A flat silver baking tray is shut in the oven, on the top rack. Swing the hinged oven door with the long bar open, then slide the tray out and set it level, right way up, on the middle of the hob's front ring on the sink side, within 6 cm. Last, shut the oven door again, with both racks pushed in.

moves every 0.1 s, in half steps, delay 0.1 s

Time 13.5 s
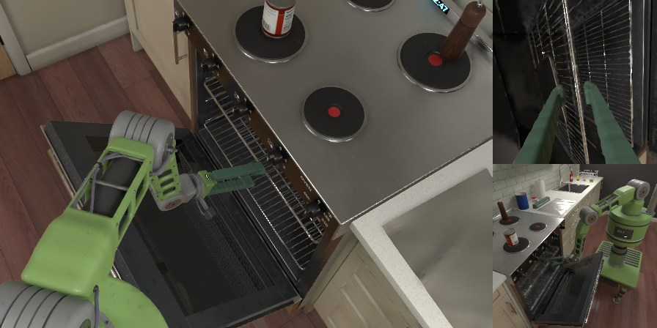C563 R531871435572552545456585472042e465731377

R538530527
R525522521
R516514514
R509508507
hold
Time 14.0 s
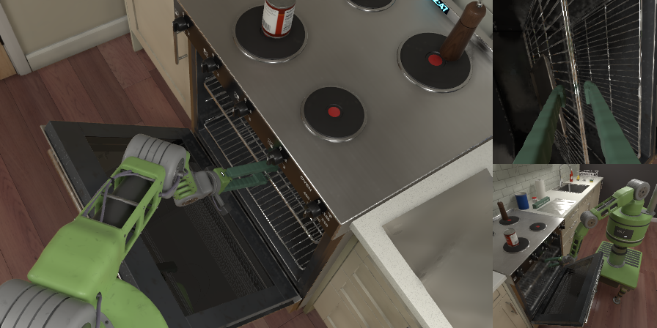C563 R540877440572552546456585472042e470743371

hold
hold
R500500502500498500460
R500500502500500500460
R500500500500500500460
hold
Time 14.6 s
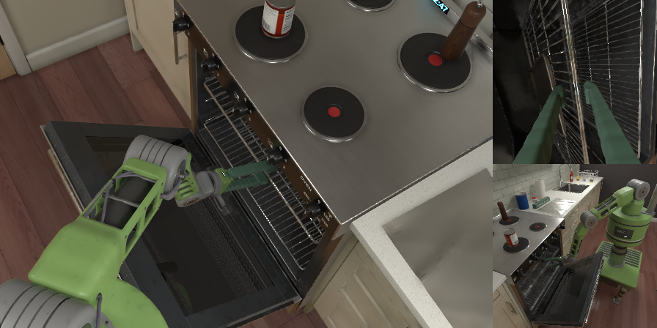C563 R540877441572553546456585472042e471743371

hold
R500500500500500500463
hold
hold
R500498500
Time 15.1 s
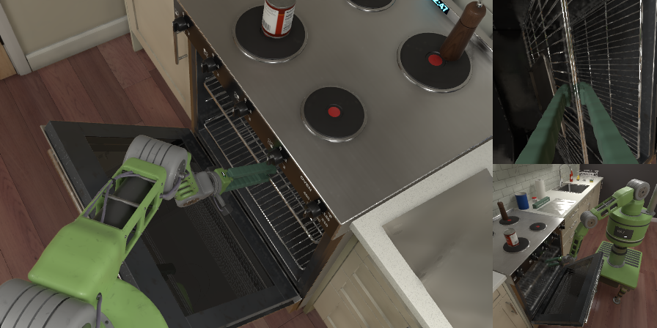C563 R540878440571553546456585471018e471743371

hold
R498498500
R491498495
R480498489
R463498477
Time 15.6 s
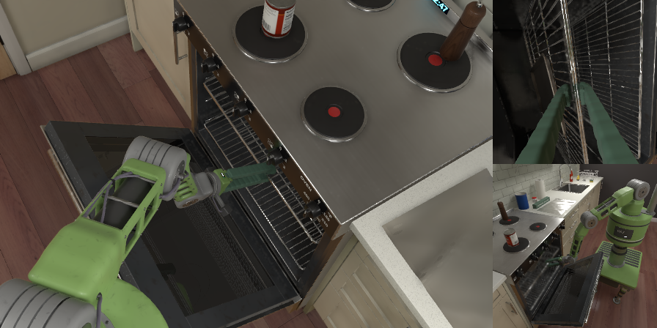C563 R539878440572552547457586472017e470744371

R447498467
R432498457
R421498450
R414498445
R412498445
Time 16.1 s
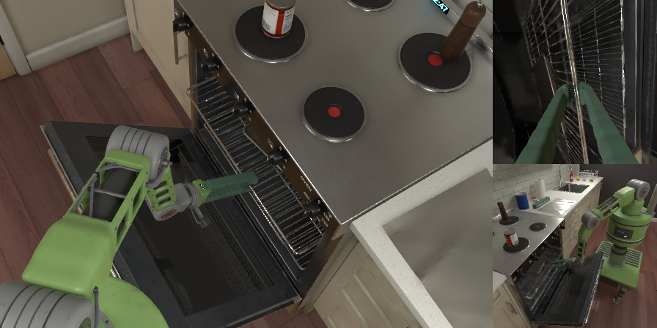C563 R523878430572551547457586472017e460740375

R414498445
R414498447
R414498447
R416498447
R425498454
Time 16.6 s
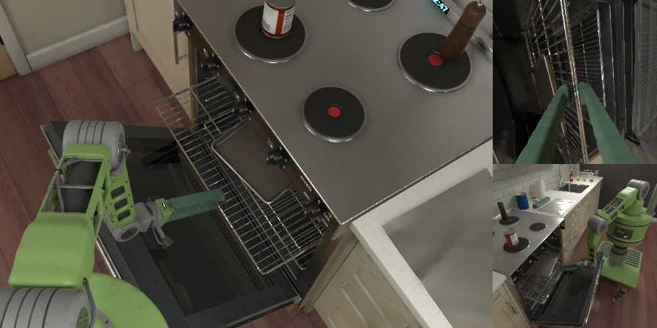C563 R499878414572551546457586472017e439739377

R440498462
R458498475
R476498485498500502523
R487498494
hold
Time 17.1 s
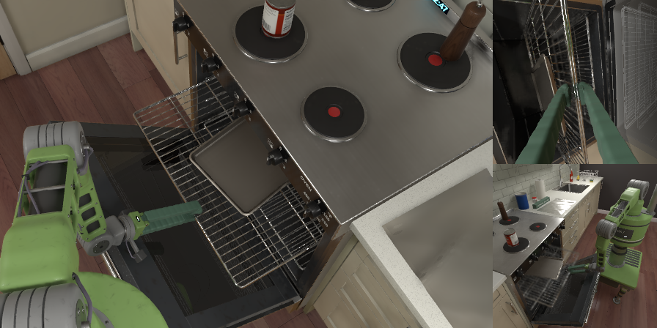C563 R485878405573551546457586472017e423739375

hold
hold
hold
hold
hold
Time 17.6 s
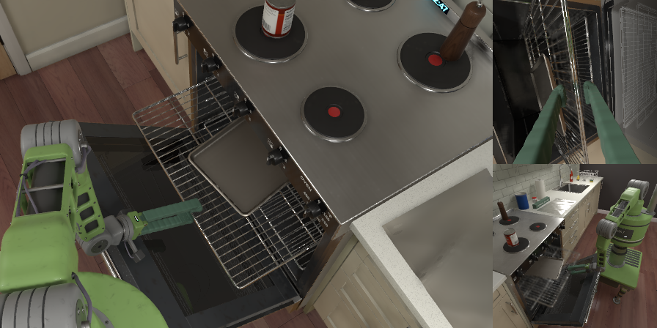C563 R484877405572552546456585472040e423738375

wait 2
R491498493
R482492488
R467478482
R463462483
R480440503500498500500
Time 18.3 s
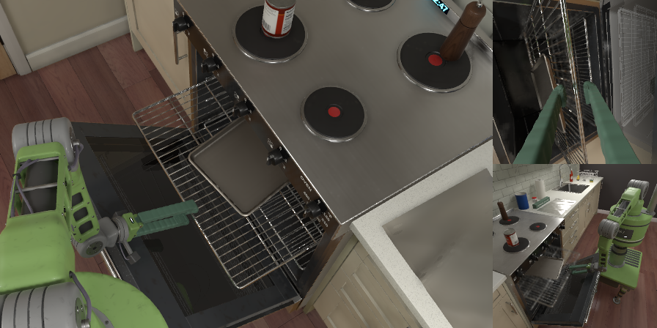C563 R480875402572552546456585472040e418736375

R507426525
R538444545498498502500
R560470559498494502500
R571486565498492502500
R574492567498492502500
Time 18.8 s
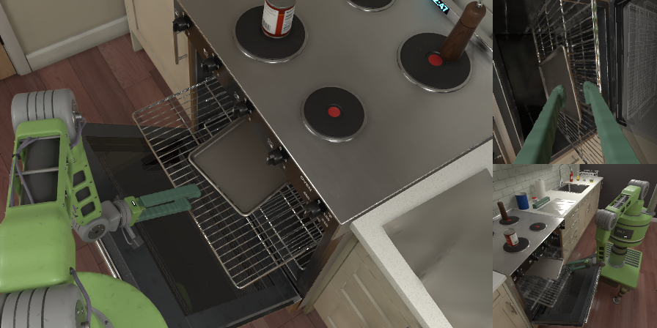C563 R485861411569554548455584469040e426720382

R574492567498492502500
R571494563498492502500
R564494556500492502500
R553496547500494502500
R537496533500496502500
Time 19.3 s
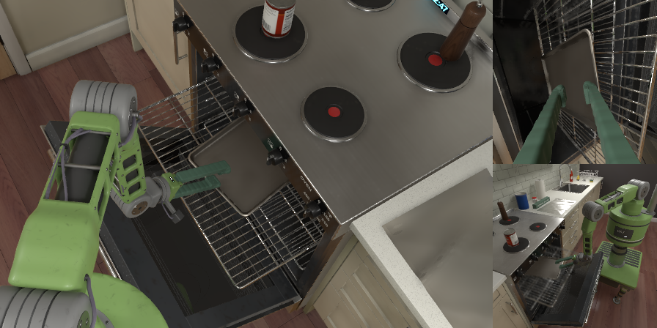C563 R505859428565557551456582465040e451715384

R521498519500496502500
R509498509
hold
R500500500
hold
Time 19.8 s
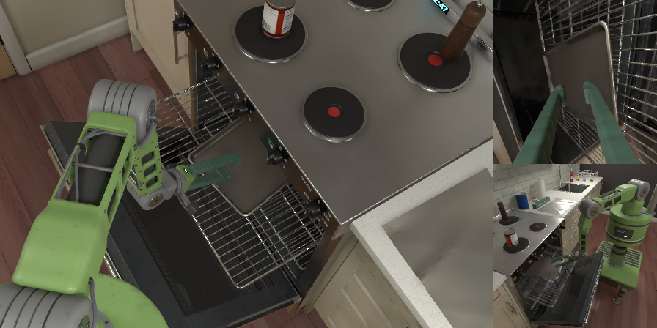C563 R510858434562557553456582463040e458714383

R500502498
R500510500
R500520500
R498530498
R493532495500498500500
R482520488
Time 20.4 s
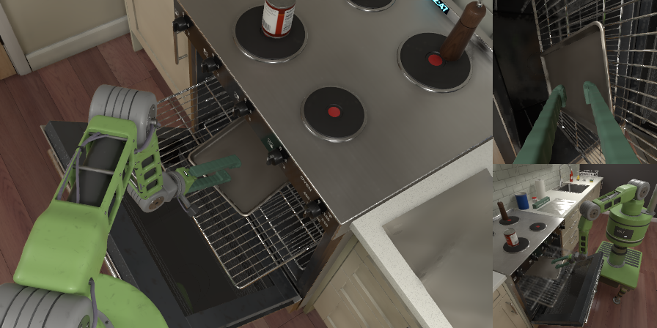C563 R510862433563557553456582463040e457719383

R471506482500500500500
R458500473500502500500
R447502465498504500500
R434504456498506500500
R425502450500508500500
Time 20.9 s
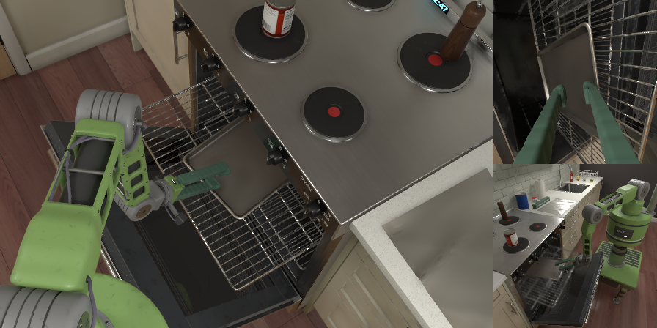C563 R501865428563557553456582464039e449721383

R422502448500508500500
R424504448498508502500
R431504453498508502500
R440504460500506500500
R458504471500504500500
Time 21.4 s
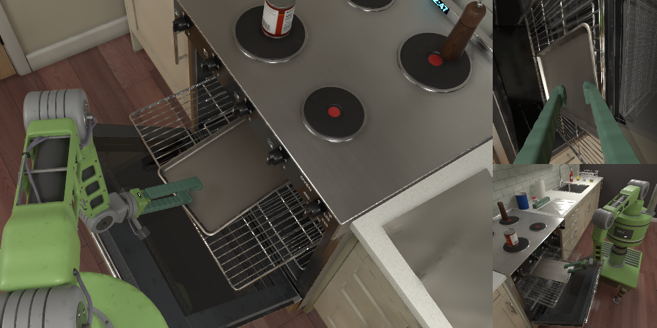C563 R482864415566557548454582466039e426721381

R475504481
R488504489498502502500
hold
R495504495
hold
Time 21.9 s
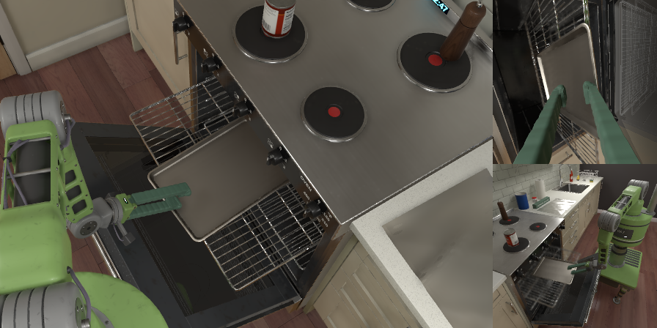C563 R476864411568557547453582468039e418721380

hold
R500494498
R497484496500500500494
R486476488500498500500
R471476478502496500500
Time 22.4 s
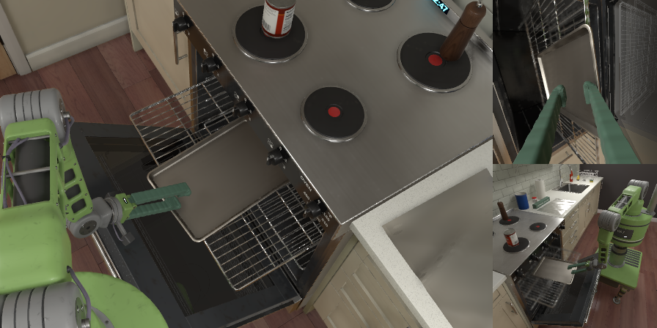C563 R475863410567557547453582467040e417719380

R457492463502494498500
R450512458501492496500
R464534471502494498500
R486550488
R506552503498498502500
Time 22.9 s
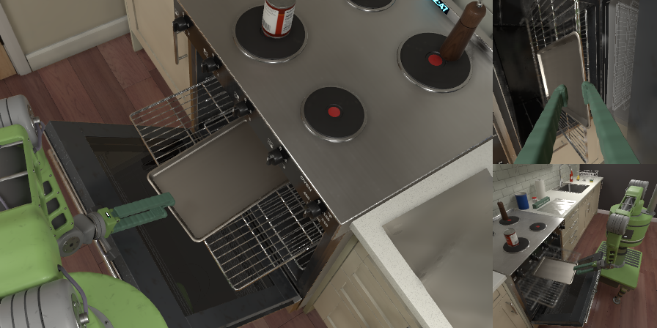C563 R465863402566555552457583466033e404723375

R516544512
R525534519500500500500
R529526522
R525520519
R516512514
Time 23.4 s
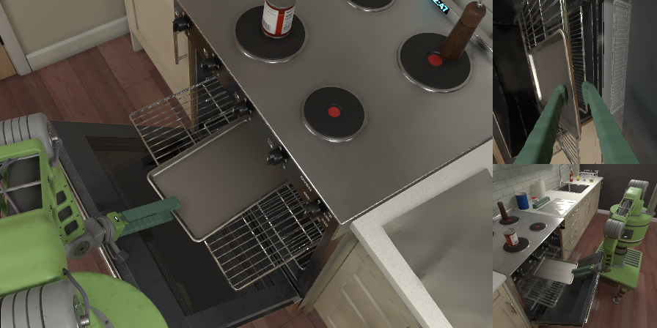C563 R470875405566555551457583466033e412733374

R507506507502498500500
hold
R500500500500500500500
hold
R500500500
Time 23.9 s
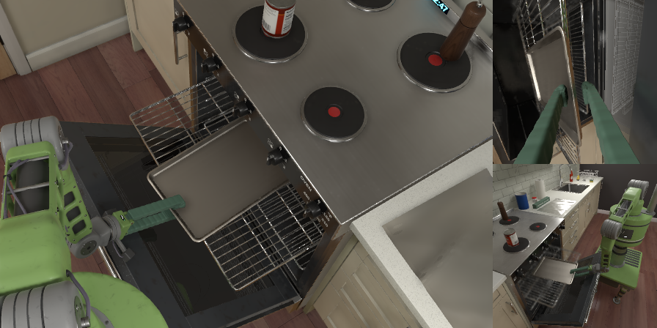C563 R472876407565555552457584466033e415735374

R500500500500500500477
R500498500
R500496500
hold
hold
R500498500
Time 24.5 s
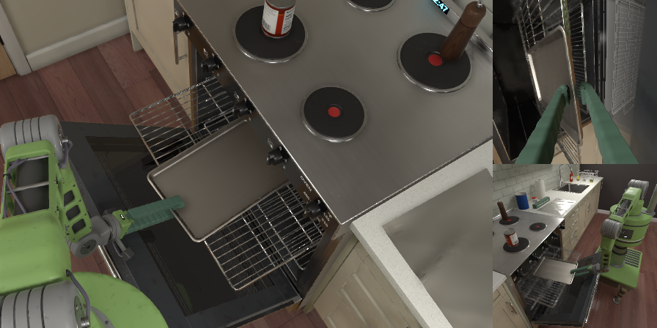C563 R472876407565555552457584466018e415735375

hold
R500492500502500498497
R502486500503500496500
R502474502505500493500
R504462503509500489500
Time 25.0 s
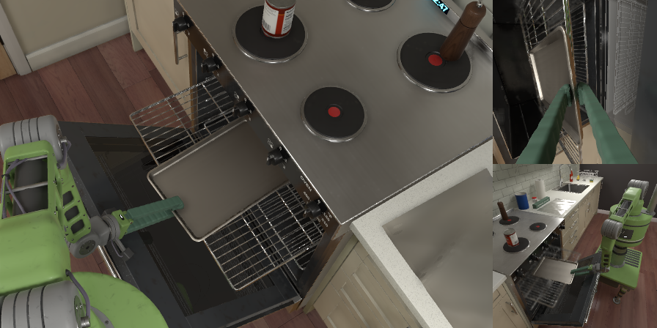C563 R472874407566553553458585467010e414735374

R505448505514500484500
R505436505517500480500
R504428503519500475500
R496426499519502475500
R472434484517502478505
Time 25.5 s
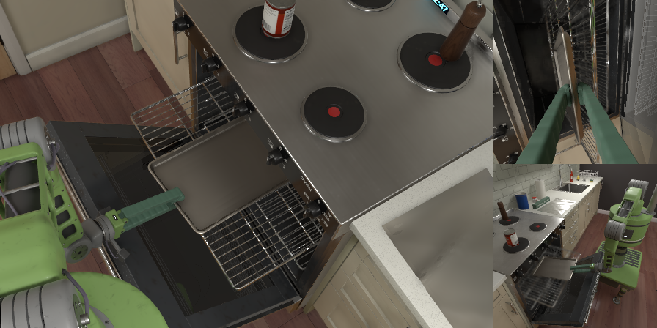C563 R474860409573535558473594478012e408735372

R445444467515504480500
R427452453512504484500
R421456450510504487490
R420458448510506485492
R420460448512506484500
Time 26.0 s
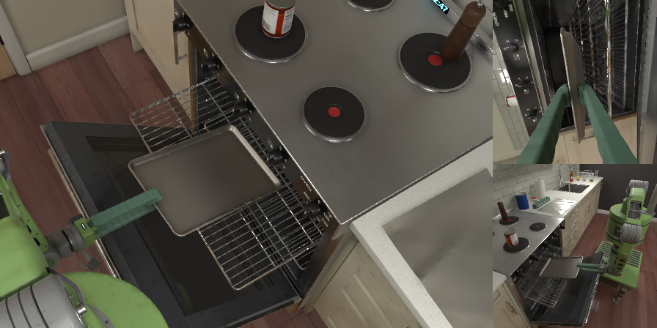C563 R459845399579519558485598489017e386734361

R423462452512504484500
R429464453510504485500
R440470460508504487500
R454474470509502489500
R469482482
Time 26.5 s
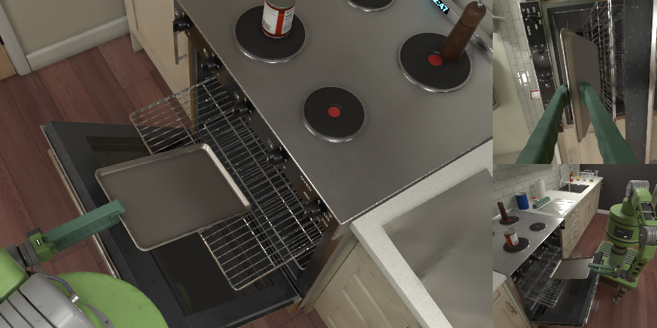C563 R438835386584507555495600496022e367733342

R480490489505500493500
R491494495
hold
R502496500503500496500
hold
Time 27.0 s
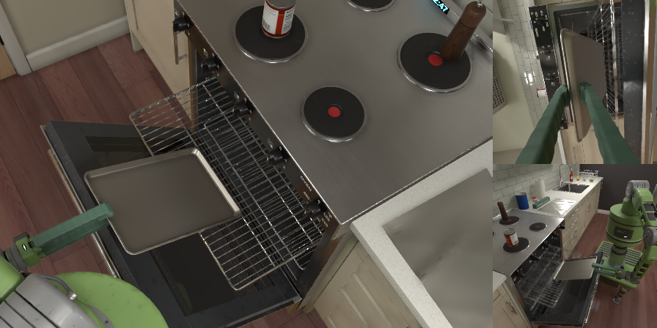C563 R433833383584503554497600498023e364734338

R500498500505500495500
R500496500
hold
Re493500505
Re491502507
Re491502507
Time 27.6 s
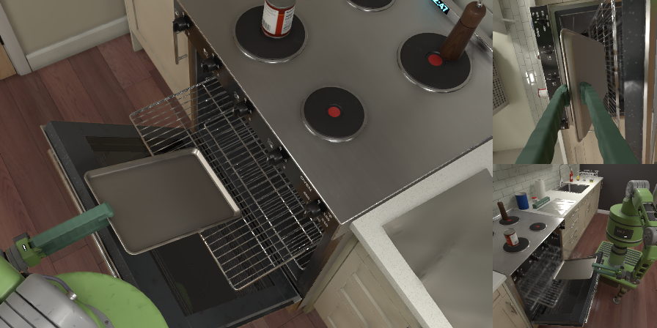C563 R433833383584502554498600499023e364735338

Re491502507
Re491502507
Re491502507
Re491502507
Re491502507
Re491502507
Re491502507
Re491500507
Re491500507
Re491500507
Re491500507
Re491500507
Re491500507
Re491500507
Re491500507
R500498500
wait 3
R500496500
Re493496505
Re491498507
Re491498507
Re491498507
Re491498507
Re491498507
Re491498507
Re491498507
Re491498507
Re491498507
Re491498507
Re491498507
Re491498507
R500496500e491498507
Re491498507
Re491498507
Re491498507
Re491498507
R500498500
hold
hold
R496500497
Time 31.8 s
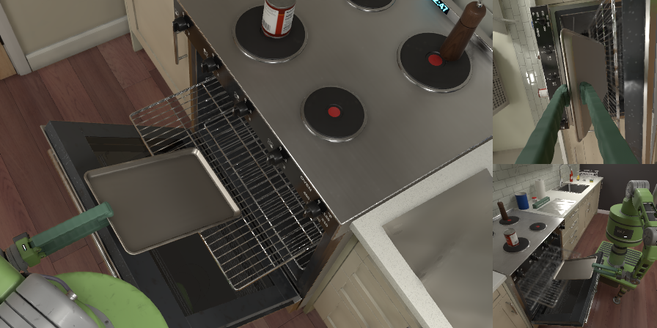C563 R433833383584502554498600499023e364735338

R489500493
R478504485503500496500
R467506478505500495500
R460510473505498493500
R456510472505498495500
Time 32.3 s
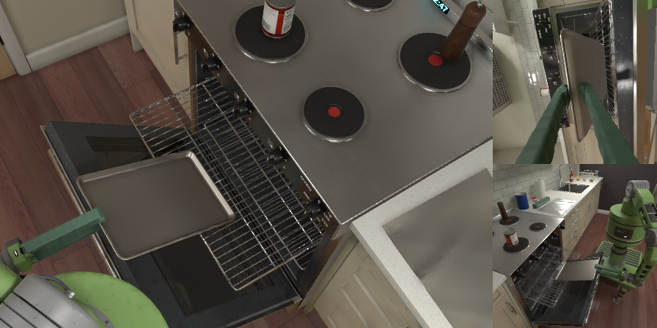C563 R427835379584500554500600500023e362738333

R454510472505498495500
R454510472503498496500
R456512472503500496500
R460512473505500495500
R469512480504498497500
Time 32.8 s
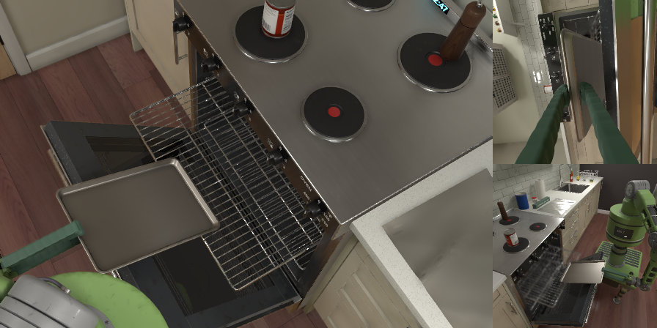C563 R415838371585496553504600502023e360746321

R478514487
R485518492500498502500
R491520495499498504500
R494520497499498504500
R496520497499498504500
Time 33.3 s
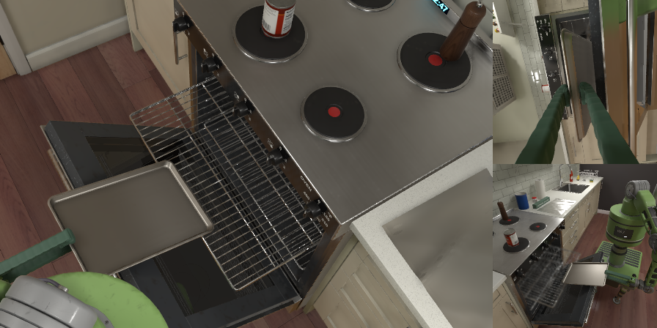C563 R410843368584498554501600501021e360751315

R496518499
R498514498500500502500
R500508500500500502500
R500502500
hold
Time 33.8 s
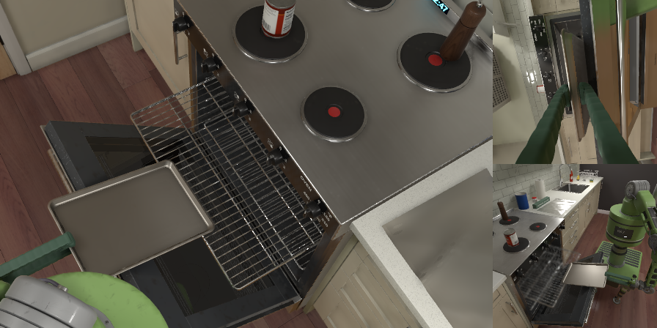C563 R409848367584502554499600499019e361753314

hold
R500500500500500500519
hold
R500498500500500500500
hold
hold
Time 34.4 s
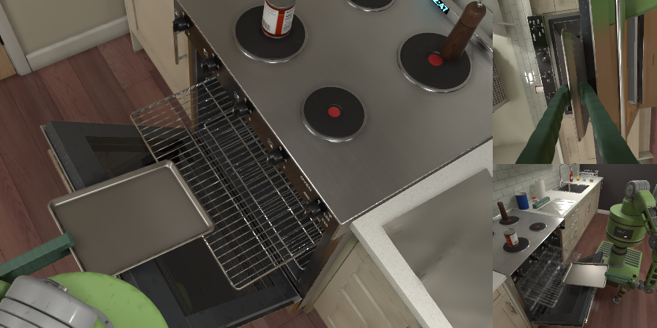C563 R409848367584503554498600498018e360751314

hold
hold
hold
hold
hold
R502500502498500502500
